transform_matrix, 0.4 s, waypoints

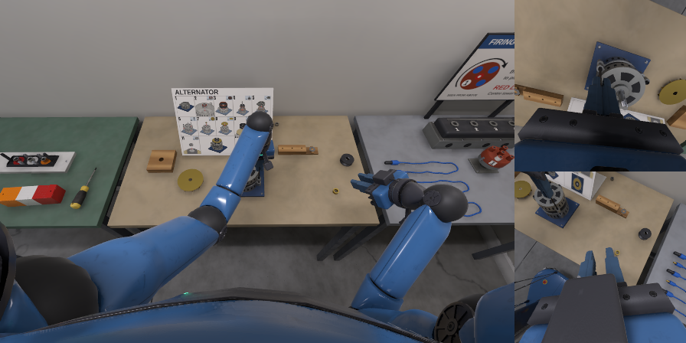R 457 -264 306, 60 38 -70, 65 -74 16, 20. L 577 35 169, 1 0 -100, -20 98 0, 4. Base. Camera 99 5 888, 53 4 -84, 8 -100 0
right matrix: 0.457 0.655 0.602 0.457 0.557 -0.738 0.380 -0.264 0.693 0.161 -0.702 0.306; gripper: 0.020
left matrix: -0.980 -0.197 0.008 0.577 -0.197 0.980 0.004 0.035 -0.009 0.002 -1.000 0.169; gripper: 0.004
base: 0.000 0.000 0.000

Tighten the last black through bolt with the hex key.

left matrix: -0.806 0.592 0.001 0.577 0.592 0.806 -0.004 0.033 -0.003 -0.002 -1.000 0.166; gripper: 0.000
